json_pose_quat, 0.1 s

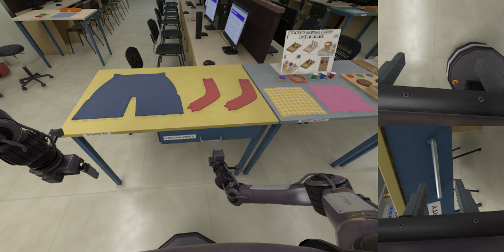R 571 -181 54, 95 0 -31, -31 0 -95, 43. L 379 361 246, 9 -1 -100, 0 -100 1, 110. Base. Head -5 48. Camera 133 -6 748, 66 -6 -75, -9 -100 0
{"right": {"position": [0.571, -0.181, 0.054], "rotation": [0.415, -0.571, 0.574, -0.415], "gripper": 0.043}, "left": {"position": [0.379, 0.361, 0.246], "rotation": [0.003, 0.999, -0.001, 0.045], "gripper": 0.110}, "base": [0.000, 0.000, 0.000], "head": [-0.086, 0.838]}

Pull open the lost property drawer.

{"right": {"position": [0.585, -0.182, 0.051], "gripper": 0.040}, "left": {"rotation": [0.002, 0.999, -0.001, 0.045]}}
